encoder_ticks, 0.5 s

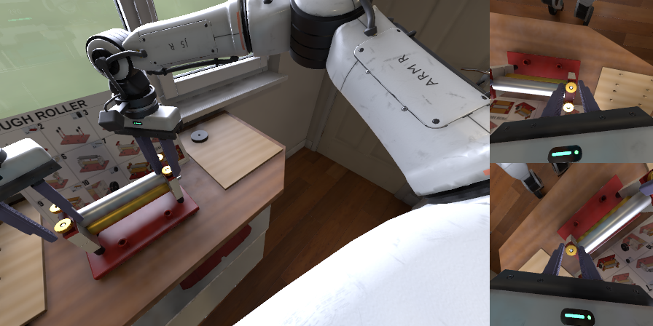R joints 112 9 -113 72 -63 79 95, 517 -31 1018, 0 0 -100, 62 78 0, 37. L joints 108 40 -103 99 103 -87 -95, 469 184 1017, 0 0 -100, -47 88 0, 36. Torso joints 391. Head -30 45. Camera 140 -40 1362, 61 -35 -71, -50 -87 0
3321,2146,760,2871,1333,2949,3131,37,3274,2503,879,3174,3223,1062,971,36,391,1708,2560

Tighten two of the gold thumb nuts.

3275,2162,838,2870,1261,2999,2455,37,3319,2493,821,3171,3257,1094,1657,36,390,1709,2560
